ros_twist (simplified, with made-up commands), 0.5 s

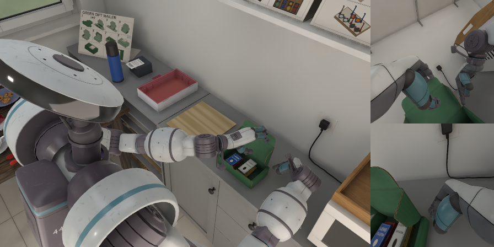R 779 -120 851, -13 68 -72, 98 -2 -20, 0, tips 30 54 100, 26 60 154, 9 54 93. L 704 -44 1001, 68 -17 -71, -66 27 -70, 62, tips 21 -17 153, 30 -99 155, 5 -100 154. Base. Camera -77 -515 1958, 46 56 -69, 77 -64 -1

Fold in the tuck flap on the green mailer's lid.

right_twist: {linear: {x: -0.013, y: 0.068, z: -0.007}, angular: {x: 0.51, y: -0.04, z: -0.06}}
right_gripper: {position: 0.000}
right_thumb: {thumb_x: 0.000, thumb_y: 0.000, thumb_z: 0.000}
right_index: {index_x: 0.000, index_y: 0.000, index_z: 0.000}
right_middle: {middle_x: 0.000, middle_y: 0.000, middle_z: 0.000}
left_twist: {linear: {x: 0.057, y: -0.016, z: 0.024}, angular: {x: -0.17, y: -0.22, z: 0.48}}
left_gripper: {position: 0.062}
left_thumb: {thumb_x: 0.000, thumb_y: 0.000, thumb_z: 0.000}
left_index: {index_x: 0.000, index_y: 0.000, index_z: 0.000}
left_middle: {middle_x: 0.000, middle_y: 0.000, middle_z: 0.000}
cmd_vel: {linear: {x: 0.000, y: 0.000}, angular: {z: 0.000}}
